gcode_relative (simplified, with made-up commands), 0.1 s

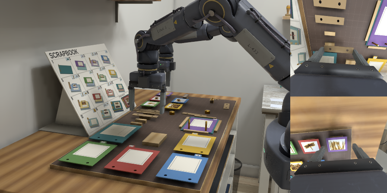R 638 -395 65, 0 0 -100, 1 -100 0, 92. L 560 78 79, 0 0 -100, -100 -1 0, 95. Base. Camera 190 1128 374, 33 -92 -22, -94 -34 1

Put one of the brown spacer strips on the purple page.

T2 G91 G1 X-21.7 Y-2.1 Z1.0 A0.0 B0.0 C0.0 S84.7
